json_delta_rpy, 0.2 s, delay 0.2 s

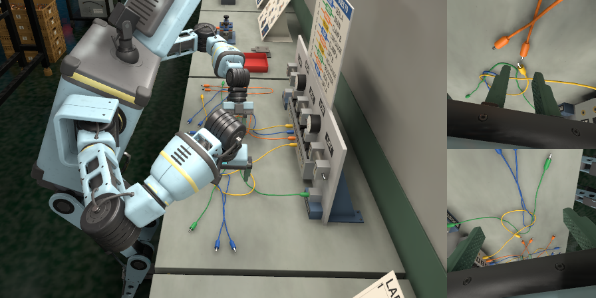R 406 -342 239, 0 34 -94, -100 1 0, 110. L 464 74 83, 3 -50 -86, 100 7 -1, 31. Base. Camera 393 -1113 912, 1 80 -60, 100 0 2

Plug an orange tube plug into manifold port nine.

{"left": {"position": {"x": 0.8, "y": -6.5, "z": -16.7}, "rotation": {"roll": 0.0, "pitch": 0.0, "yaw": 0.3}}}
